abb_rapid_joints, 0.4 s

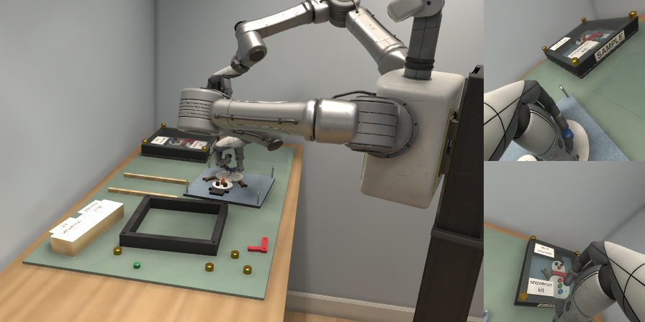R joints 116 58 -116 91 -94 48 -113, 699 -187 210, 0 0 -100, 99 -10 0, 14, tips 16 30 122, 18 72 124, 6 47 80, -11 44 71. L joints 84 28 -96 113 40 -80 122, 587 -79 37, 0 -12 -99, -100 -8 1, 5, tips 17 -32 122, 19 -59 124, 7 -47 73, -11 -45 64. Torso joints 651. Base. Camera -131 1250 635, 42 -84 -35, -88 -47 6
T_ROB_R: MoveAbsJ [115.9,57.5,-116.4,90.9,-93.5,48.2,-113.4], vmax, fine, tool0;
T_ROB_R: g_MoveTo 13.6;
T_ROB_R: Set_thumb [16.3,29.8,122.3];
T_ROB_R: Set_index [17.7,72.2,124.1];
T_ROB_R: Set_middle [6.4,47.0,79.5];
T_ROB_R: Set_ring [-10.6,43.6,71.0];
T_ROB_L: MoveAbsJ [83.7,27.7,-95.8,113.2,39.8,-79.6,121.6], vmax, fine, tool0;
T_ROB_L: g_MoveTo 4.7;
T_ROB_L: Set_thumb [16.6,-32.0,122.3];
T_ROB_L: Set_index [19.2,-59.0,123.8];
T_ROB_L: Set_middle [7.1,-46.8,72.5];
T_ROB_L: Set_ring [-10.7,-44.7,64.5];
Set_torso [650.7];
Set_base [0.0,0.0,0.0];

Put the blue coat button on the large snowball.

T_ROB_R: g_MoveTo 13.4;
T_ROB_R: Set_thumb [16.5,30.6,121.8];
T_ROB_R: Set_index [17.6,71.9,124.0];
T_ROB_R: Set_middle [6.4,47.1,79.4];
T_ROB_R: Set_ring [-10.6,43.9,70.3];
T_ROB_L: MoveAbsJ [83.2,27.6,-96.1,112.9,39.2,-79.4,121.6], vmax, fine, tool0;
T_ROB_L: g_MoveTo 1.6;
T_ROB_L: Set_thumb [16.7,-34.4,121.8];
T_ROB_L: Set_index [19.8,-56.1,122.1];
T_ROB_L: Set_middle [7.0,-47.0,72.5];
T_ROB_L: Set_ring [-10.8,-44.9,64.2];
